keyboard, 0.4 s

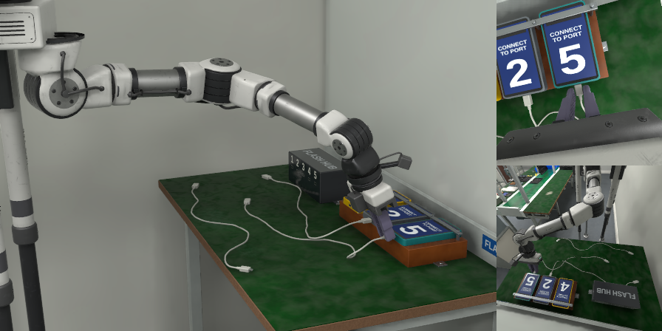R 272 606 1503, 35 93 11, 33 -1 -94, 16. Base. Camera 1403, -1 29 96, 100 2 0

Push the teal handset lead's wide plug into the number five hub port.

> a1 r2 z11
